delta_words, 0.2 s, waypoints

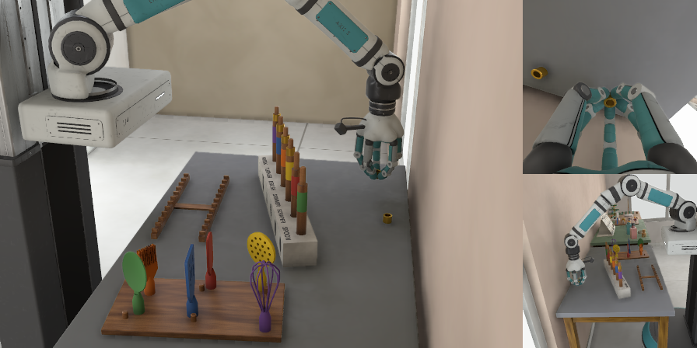R 274 609 1380, 0 100 0, 65 0 76, 14, tips 0 -15 146, 15 -5 146, 9 12 146, -9 12 146, -14 -5 145. Base. Camera 669, 0 41 91, 100 0 0

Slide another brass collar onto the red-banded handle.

R left 25 up 36 near 26 tipaway 0 close 14t500507496i491503495m494491494r506492495l508504495 B500500500
